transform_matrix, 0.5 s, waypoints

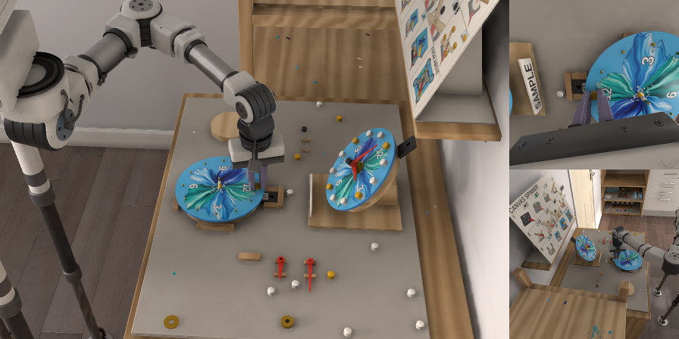R 643 72 60, 1 0 -100, -98 -20 -1, 13. Base. Camera 658 -942 1089, -1 72 -70, 100 1 -1
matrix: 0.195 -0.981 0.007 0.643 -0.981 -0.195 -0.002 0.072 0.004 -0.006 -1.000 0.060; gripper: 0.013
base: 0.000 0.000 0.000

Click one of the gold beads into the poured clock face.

matrix: 0.199 -0.980 0.000 0.643 -0.980 -0.199 -0.006 0.072 0.006 0.001 -1.000 0.058; gripper: 0.024
